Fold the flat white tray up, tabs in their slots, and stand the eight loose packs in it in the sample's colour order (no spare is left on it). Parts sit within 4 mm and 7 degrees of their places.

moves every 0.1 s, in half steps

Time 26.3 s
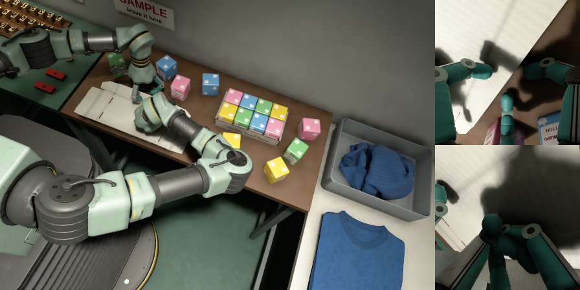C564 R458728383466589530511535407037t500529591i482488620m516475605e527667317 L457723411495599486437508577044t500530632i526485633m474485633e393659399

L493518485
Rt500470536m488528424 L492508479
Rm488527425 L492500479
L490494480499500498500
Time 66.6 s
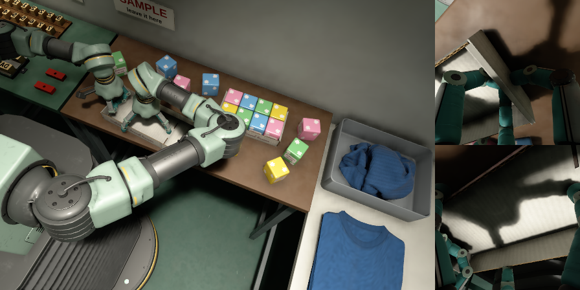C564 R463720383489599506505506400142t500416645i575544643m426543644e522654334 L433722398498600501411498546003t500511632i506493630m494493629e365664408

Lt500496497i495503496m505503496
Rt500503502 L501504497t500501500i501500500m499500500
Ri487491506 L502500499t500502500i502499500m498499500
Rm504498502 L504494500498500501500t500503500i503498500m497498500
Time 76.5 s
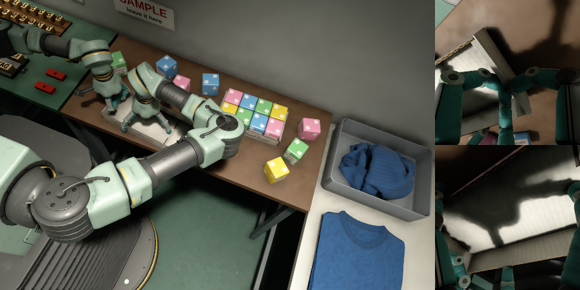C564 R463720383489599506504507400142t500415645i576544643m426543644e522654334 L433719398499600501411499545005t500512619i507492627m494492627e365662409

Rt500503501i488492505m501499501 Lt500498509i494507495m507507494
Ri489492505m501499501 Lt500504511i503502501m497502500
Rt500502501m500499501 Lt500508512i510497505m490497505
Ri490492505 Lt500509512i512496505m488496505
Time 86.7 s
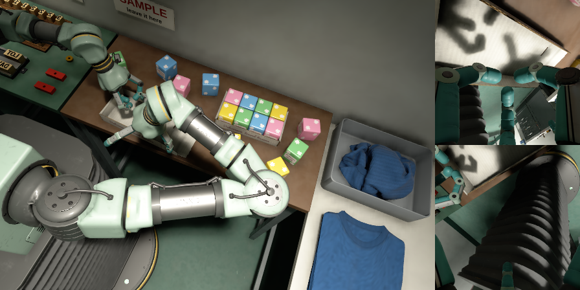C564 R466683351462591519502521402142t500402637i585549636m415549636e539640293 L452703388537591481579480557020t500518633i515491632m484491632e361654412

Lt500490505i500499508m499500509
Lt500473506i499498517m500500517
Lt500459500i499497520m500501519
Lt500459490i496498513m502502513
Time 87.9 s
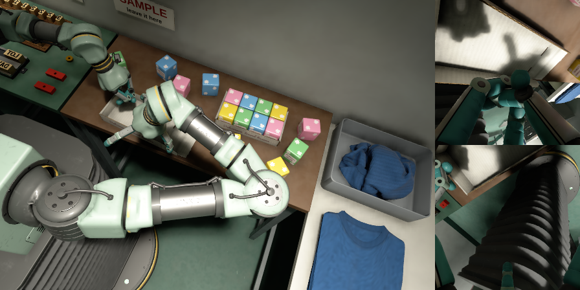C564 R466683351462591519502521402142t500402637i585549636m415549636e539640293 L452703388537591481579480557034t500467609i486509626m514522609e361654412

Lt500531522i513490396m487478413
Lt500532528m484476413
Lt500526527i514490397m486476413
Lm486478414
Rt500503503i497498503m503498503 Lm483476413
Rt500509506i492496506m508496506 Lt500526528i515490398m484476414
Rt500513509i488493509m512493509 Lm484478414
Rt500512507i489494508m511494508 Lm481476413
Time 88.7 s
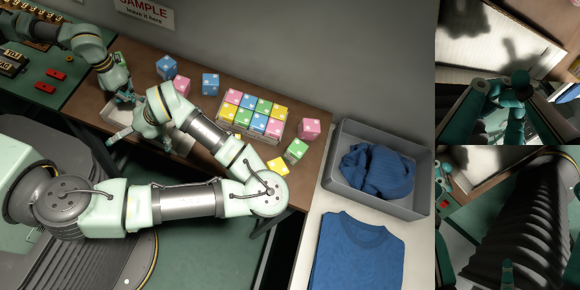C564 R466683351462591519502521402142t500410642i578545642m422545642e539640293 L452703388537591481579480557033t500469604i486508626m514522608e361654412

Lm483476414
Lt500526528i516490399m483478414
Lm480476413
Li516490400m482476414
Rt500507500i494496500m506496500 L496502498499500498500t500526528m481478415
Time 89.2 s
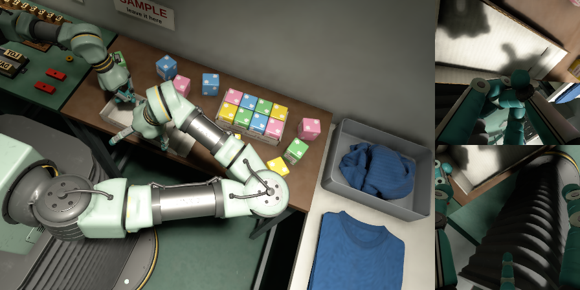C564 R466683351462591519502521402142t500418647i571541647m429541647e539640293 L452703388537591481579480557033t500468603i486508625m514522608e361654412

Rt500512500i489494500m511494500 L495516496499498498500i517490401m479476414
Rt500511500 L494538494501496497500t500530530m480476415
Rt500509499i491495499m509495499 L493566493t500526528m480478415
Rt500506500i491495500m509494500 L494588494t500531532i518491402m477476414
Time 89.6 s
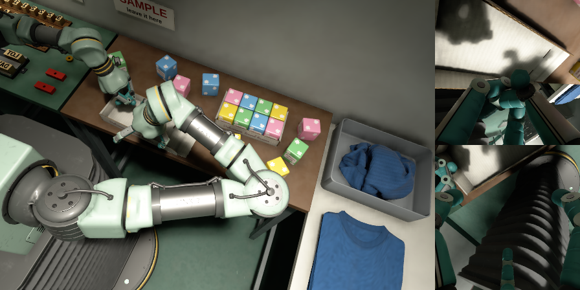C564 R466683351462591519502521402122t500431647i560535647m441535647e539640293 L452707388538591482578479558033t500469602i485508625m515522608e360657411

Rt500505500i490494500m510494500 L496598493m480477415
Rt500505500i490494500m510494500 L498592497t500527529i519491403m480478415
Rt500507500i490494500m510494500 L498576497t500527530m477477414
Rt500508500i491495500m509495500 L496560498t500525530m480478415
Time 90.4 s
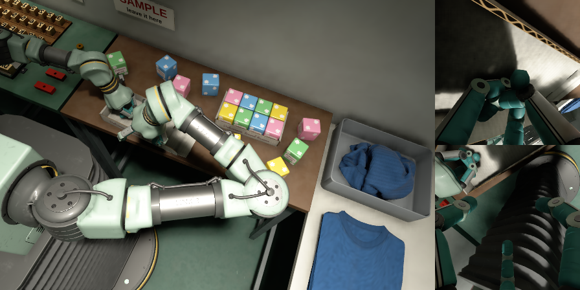C564 R466683351462591519502521402084t500448647i543525647m458525647e539640293 L451726387539590482578478559033t500469599i484507624m515522608e359669407

Rt500501500i499499500m501499500 L496538500m479476415
Rt500506499i495497499m505497499 Li520491405m480478416
Rt500504500i503502500m497502500 L494536499i520491405m477476415
Lm479477416
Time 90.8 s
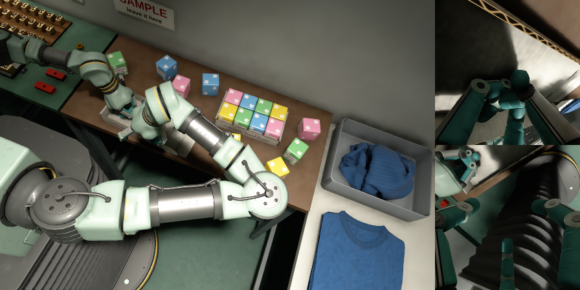C564 R466683351462591519502521402075t500452646i538522646m462522646e539641294 L451727388539590483578477558034t500469598i484507623m515521607e359669407

Lm480478416
Lm477477415
Lm480478417
Lt500525531i526488404m478477416
R499498503 Lt500529534i532483404m480477417
R500498504 Li537481404m480479417
Lt500525532i536480404m478478417
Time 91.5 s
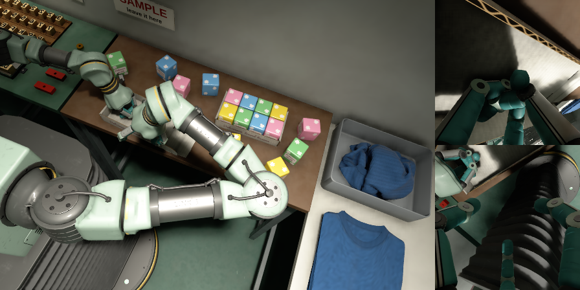C564 R466683351462591519502521402079t500452647i541524646m459524646e539641294 L451727388539590483578477558034t500469598i483507623m515521607e359669407

Lt500528534i537480404m480478418
Lt500528534i526487404m480480418
Li522490405m477478417
Li521491405m480479418
R500500500 Lm480480418
R500512500500498500500 L489534493i520491406m477478417
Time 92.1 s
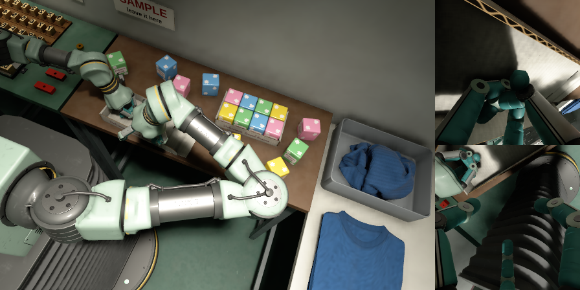C564 R466683351462591519502521402079t500452647i541524646m459524646e539641294 L451727388539590483578477558034t500469597i483507623m515521607e359669407

R500530500 L479534489t500528535i521492406m480479418
R501562497500496500500 L468532482i520491406m477478417
R500594496500496500500 L455530474i520492406m479478418
R499600494500496500500 L445530468t500529535i520491406m480479418
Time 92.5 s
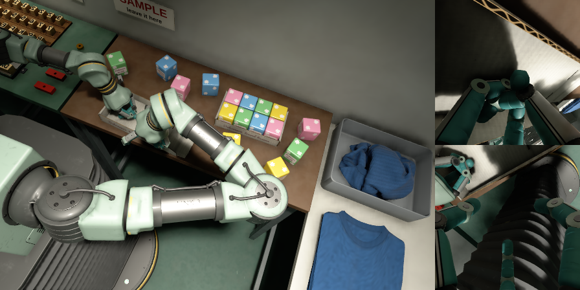C564 R467692351462591518503521402079t500452647i541524646m459524646e539644293 L450727387539590483578477558034t500469598i484507623m515521607e357669408

R496588493500496500500 L443528465t500529534m477477417
R495558496 Lt500529535m479478417
R496532498 L471532480t500529534m480479418
L484534489t500528533m477478417
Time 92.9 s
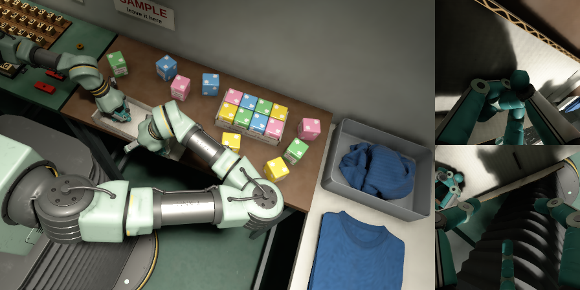C564 R466701351461590518505521402079t500452647i541524646m459524646e538649291 L445727384540590483578477558034t500468599i483507623m515521607e353670408

L491534494t500528533m480479418
L491536494t500525530i524488405m480481419
Lt500524530i531485404m478480418
Lt500528533i536481405m481481419
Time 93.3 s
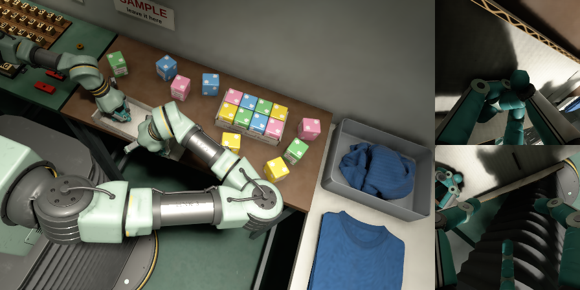C564 R466702351461591518505521402079t500452647i541524646m459524646e538649291 L445727384539590483578477558034t500469597i483507623m515521607e353670408

Lt500526533i537481404m479480418
Li536480404m481480419
Lt500525534m482482420
Lt500525533i535479404m480481419
R498510501 Lm482481420
R498526501 Li535478404m483483420
R498546501 Lt500524533m480481419
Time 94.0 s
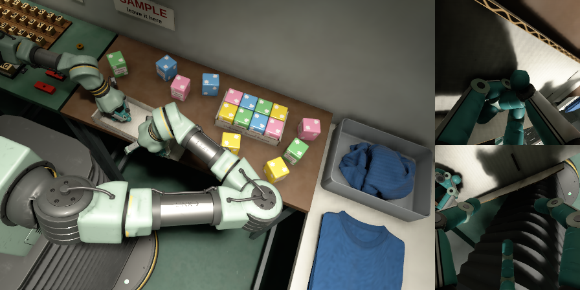C564 R466704351461591518505521402079t500452647i541524646m459524646e538650291 L445727384539590483578477558034t500469597i484508623m515522607e353670408

R498558501499502498500e497520502 Lm483482420
R505556511 Lt500524533m484483420
R513544525 Li534477405m481482419
R522528538 Lt500524532m485483421
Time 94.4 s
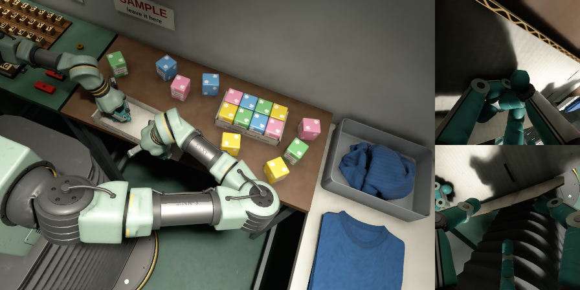C564 R467712352462591518504521402079t500452647i541524646m459524646e538653291 L445727384539590483578477558034t500469598i484508623m515522607e353670408

R524514546500500500500 Lt500524533m482482420
R517504550 Lt500524532i534476405m485482420
R508500554 Lt500520528m485484420
R492498555i501499500 Lt500520528m483482419
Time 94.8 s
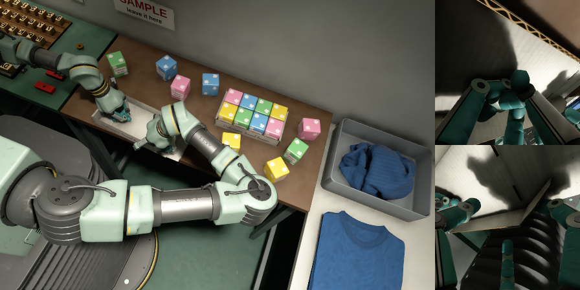C564 R470713360462591518504521402080t500452647i541525646m459524646e537654295 L445727384539590483578477558035t500468599i484508623m515522607e353670408

R479498553 Lt500525531i533475405m485483420
R468496546 Lt500520528m486484420
R458496538 Lt500523531m484483419
R450498526i501498501 Lt500520530i532474405m485483420
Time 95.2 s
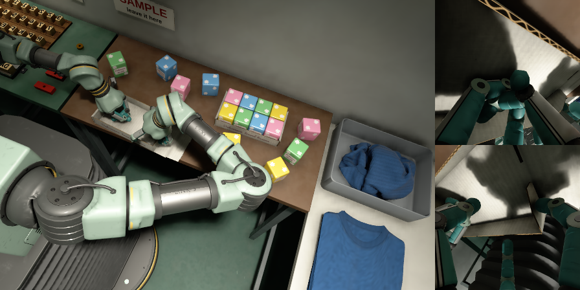C564 R466713366462591518504521402080t500452647i542525646m459524646e535656303 L445727384539590483578477558034t500469598i484508623m515521606e353670408

R445500513 Lt500521530i533475405m485484421
R444500502 Li532474405m482483420
R448500492i499499500 Lm485484421
R461500491i498499500 Lm482482420
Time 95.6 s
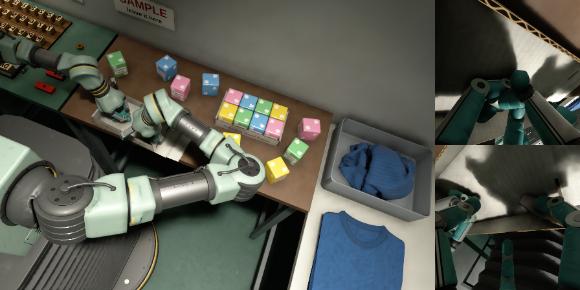C564 R458713367462591518504521402081t500452647i543523647m459524646e533658310 L445727384539590483578477558034t500469598i484508623m515521606e353670408

R476498492 Lm483482420
R494488499 Lt500522530i532473406m483483421
R506474506i498500499 Lm481482420
R513454509 Lm482482420
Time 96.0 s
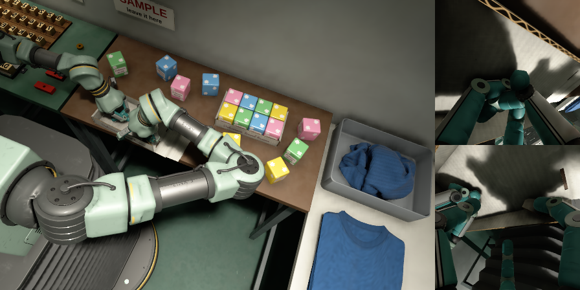C564 R457711366462591518504521402079t500452647i542523647m459524646e532658311 L445727384539590483578477558034t500468598i484508623m515521606e353670408

R514438510 Li531472406
R520436516i500501500 Lm480481419
R531448528 Lt500521528m483482420
R558466551 Lt500524530m484483421
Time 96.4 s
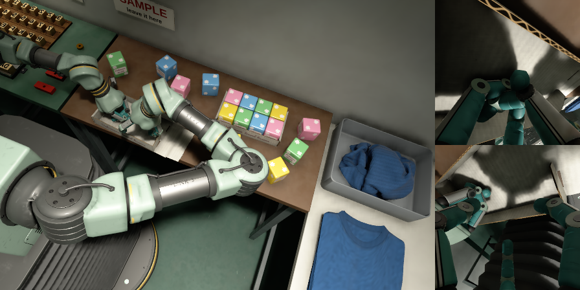C564 R460703369462591518504521402079t500452647i541523646m459524646e533653311 L445727384539590483578477558035t500468598i484508623m515522606e353670408

R587482575 Lt500524531m481482420
R608492593 Lt500521529m484483421
R617498601 Lt500524532m482482420
R606506590 Lt500519529m484482420
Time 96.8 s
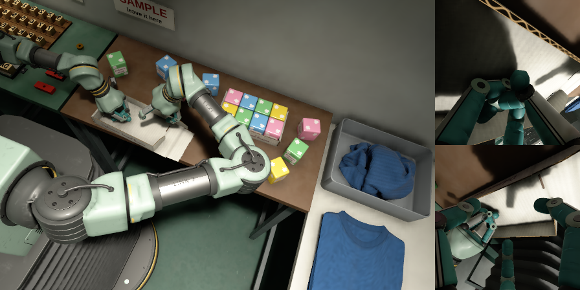C564 R475702382462591517504521402079t500452647i541524646m459524646e534650312 L445727384539590483578477558034t500469597i484508623m515521606e353670408

R582516571 Lm484484421
R553534547e493504519 Lt500520529m482482420
R528552525 Lm483482420
R511558503 Lm483483421
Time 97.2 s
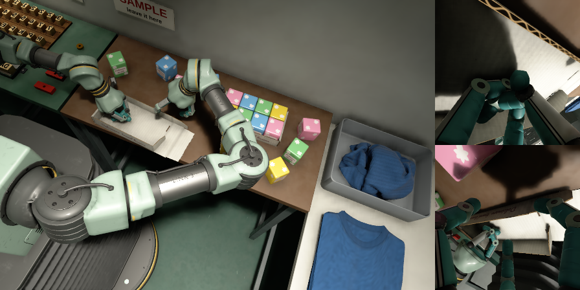C564 R484707389462591517504521402079t500452647i541524646m459524646e533650314 L445727384539590483578477558034t500469597i484508623m515521606e353670408

R499554484 Lm480482420
R490538466 Lt500521529m482482420
R483522454 Lt500521529m482483421
R474510450 Lm480482420
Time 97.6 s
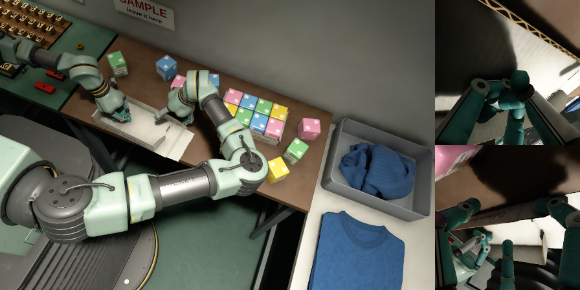C564 R483713385462591518504521402079t500452647i541523646m459524646e533653311 L445727384539590483578477558035t500468598i484508623m515521606e353670408

R464502454 Li532473406m483483421
R454500465 Lt500520529m481482420
R446498477 Lt500520528i531472406m483482420
R442498494i500502500 Lt500522529m484483421
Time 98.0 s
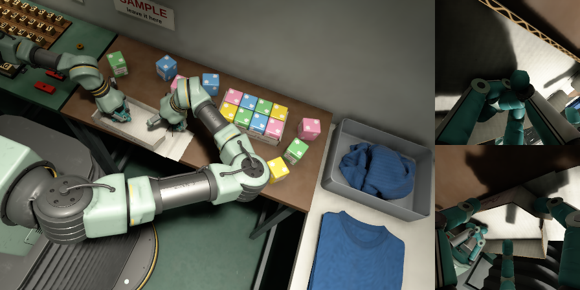C564 R477713379462591518504521402080t500452647i542523646m459524646e534654308 L445727384539590483578477558035t500468599i484508623m515521606e353670408

R440498507 Lt500524530m482482420
R446498520 Lm484483421
R452500532 Lt500523531m485484421
R462500541 Lt500520530m483483420
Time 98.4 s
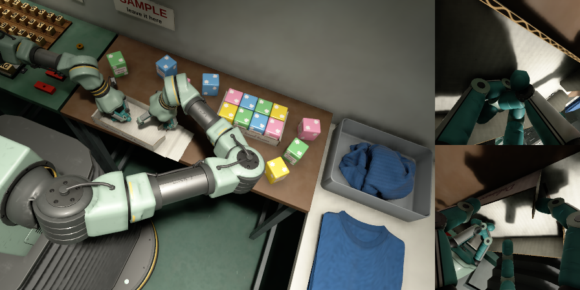C564 R469713382462591518504521402080t500452647i542525646m459524646e532656314 L445727384539590483578477558034t500469597i484508623m515521606e353670408

R472500546 Lm485483421
R483500537 Lm485484421
Ri499499500 Lm482483420
Lt500521530m485484421
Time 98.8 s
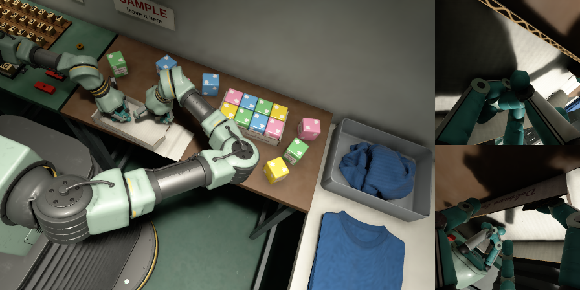C564 R466713387462591518504521402080t500452647i542525646m459524646e529657320 L445727384539590483578477558034t500469597i484508623m515521606e353670408

R498498504 Lt500521530m482482420
Ri500498500 Lm483482421
Lt500521530m484483421
Lm482482420
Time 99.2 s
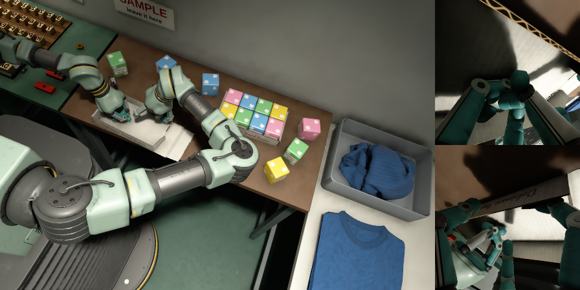C564 R466713387462591518504521402080t500452647i542524647m459524646e529657320 L445727384539590483578477558035t500468598i484508623m515521606e353670408

Lt500521530m484483421
Lt500520529m485484421
Lt500525532m482483420
R500488496 Lt500520527m485483421
R500474488i499499500 Lt500521528m486485421
R502452485 Lt500525531m483483420
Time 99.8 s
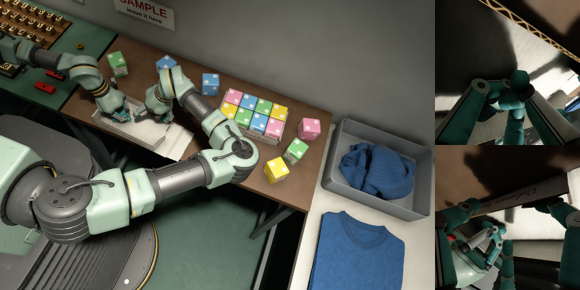C564 R466712387462591518504521402080t500452647i542524647m459524646e529656320 L445727384539590483578477558035t500468599i484508623m515521606e353670408

R502436485t500503500i498499500m502499500 Lt500525532m486484421
R509436480498514501500t500510494i491495492m509494492 Lt500524532m484483420
R518450468494532501500t500512490i489494490m510494490 Lm485483421
R534470448487560501500t500511489i489494488m511493488 Lm485484421
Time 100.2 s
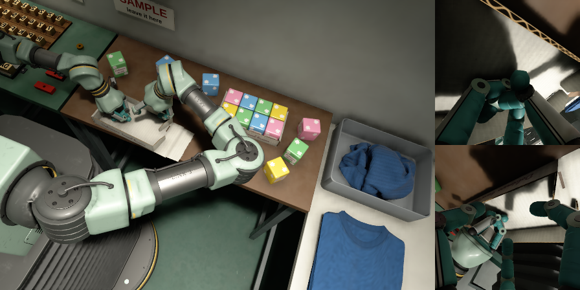C564 R467703384463591519499520402061t500461641i533519640m467519640e532652317 L445727384539590483578477558034t500469597i484508623m515521606e353670408

R549486427481582500500t500510494i495497499m505497499 Lm482482420
R558496412478598502500t500498502i500500498m501500498 Lm484482421
R563500404478606502500t500498500i498499497m501499497 Lm484483421
R564502403480612506500t500498498 Lt500525532m481482420
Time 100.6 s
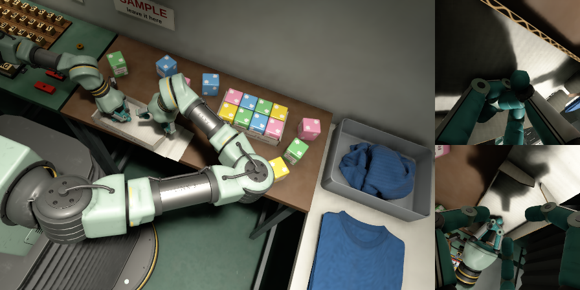C564 R475702373472593525457511410051t500465638i528516635m472516635e536651304 L445727384539590483578477558035t500468598i484508623m515521606e353670408

R565504400483614506500t500503495 Lt500525532m483482420
R564506403488614507500t500505498i496498498m505498498 Li531472406m483484421
R560508408491610508500t500511495i488493493m513493493 Lm481482420
R549522424493592507500t500501500i500500499m501500500 Lm484483421
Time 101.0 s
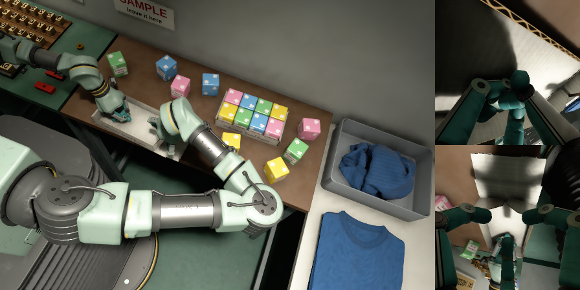C564 R485703358485594531415503447038t500471633i523513631m478513631e538649287 L445727384539590483578477558035t500468598i484508623m515522606e353670408

R538540443494566506500t500498500i504502502m496502502 Lt500524531m482482420
R523564465497540502500e498508459 Lt500521530m484483421
R513586483t500498500e496520482 Lt500520528m485484421
R503592493504510491500 Lt500520527m483483420
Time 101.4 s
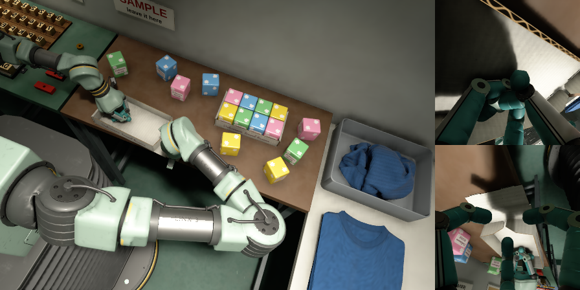C564 R490711351492594532403500474044t500469633i526515633m474515633e538650278 L445727384539590483578477558035t500468600i484508623m515522606e353670408

R500588500512506481500m499501500 Lt500520527m485483421
R498574504512504478500 Lm486484421
R501560509511504484500 Lt500525533m483483420
R505540516 Lm485483421
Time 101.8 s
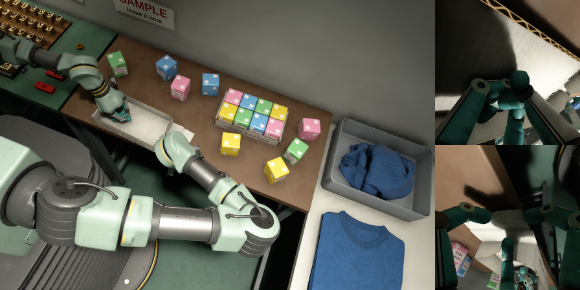C564 R491723352501593537403510477046t500469633i526515633m473516633e537656279 L445727384539590483578477558034t500468597i484508623m515521606e353670408

R508522524 Lm485484421
R507504522500500500500 Lm482483420
R506490520498498504500 Lt500525533m485484421
R502482515493496511500 Lm483483420
